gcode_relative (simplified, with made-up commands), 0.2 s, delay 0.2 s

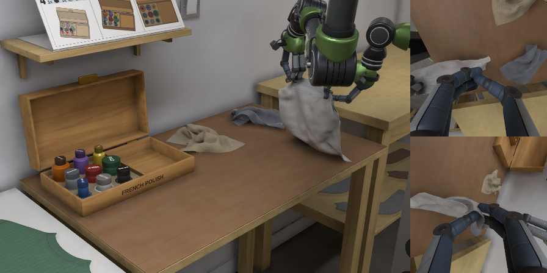R 326 -84 1029, 63 40 -67, 51 44 74, 0, tips 0 -5 141, 12 7 144, -12 6 144. L 474 -74 1052, 0 0 -100, 97 -23 0, 0, tips 0 0 140, 12 -2 143, -12 -9 145. Base. Camera -589 1169 1527, 71 -59 -39, -64 -77 1

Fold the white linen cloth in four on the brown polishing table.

T1 G91 G1 X0.2 Y18.8 Z-15.9 A1.1 B0.9 C0.8 S0.0
T2 G91 G1 X-0.1 Y19.5 Z-15.9 A0.0 B-0.1 C1.4 S0.0
